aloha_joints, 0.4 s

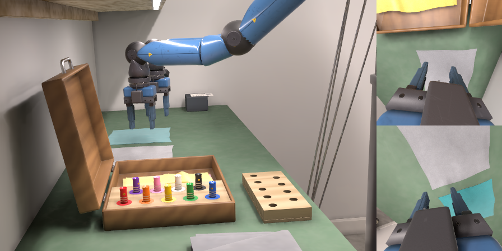R joints -11 41 50 0 -91 -78, 650 -105 137, 0 0 -100, 100 -2 0, 55. L joints -12 42 47 0 -90 100, 655 95 137, 0 0 -100, 100 -2 0, 56. Torso joints 800. Base. Camera 281 1472 449, 16 -96 -22, -99 -15 -4
[-0.203, 0.735, 0.828, 0.004, -1.564, 1.752, 0.59, -0.192, 0.709, 0.877, 0.002, -1.588, -1.356, 0.59, 0.800, 0.000, 0.000, 0.000]

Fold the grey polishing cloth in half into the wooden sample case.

[-0.200, 0.732, 0.835, 0.005, -1.567, 1.750, 0.59, -0.195, 0.707, 0.880, 0.001, -1.590, -1.353, 0.59, 0.800, 0.041, -0.096, 0.147]
